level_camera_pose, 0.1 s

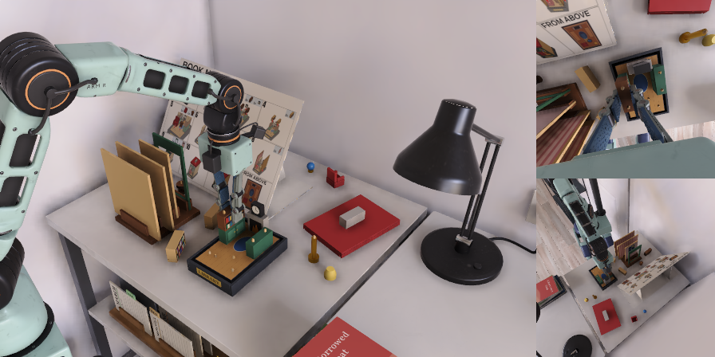R -100 716 924, 0 100 1, 78 0 -63, 21. Base. Camera 817, -2 57 82, 100 3 0
R475679481500600501578500437021 B500500500

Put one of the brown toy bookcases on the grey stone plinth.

R475679481501600501578500437061
